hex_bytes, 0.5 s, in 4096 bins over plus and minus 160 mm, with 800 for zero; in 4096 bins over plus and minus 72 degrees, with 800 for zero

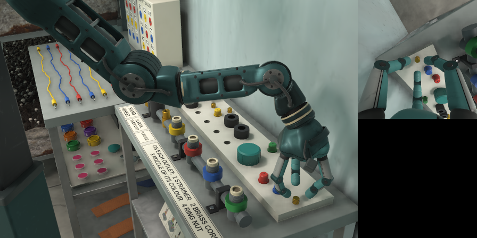R 219 544 668, 0 100 0, -80 0 60, 34, tips 0 -25 152, 22 13 153, -22 13 153. Base. Camera 1468, -2 48 87, 100 5 0

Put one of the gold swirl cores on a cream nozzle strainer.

7FE8018FC800800800FC08008BD7CA7197837A78F37837A7800800800
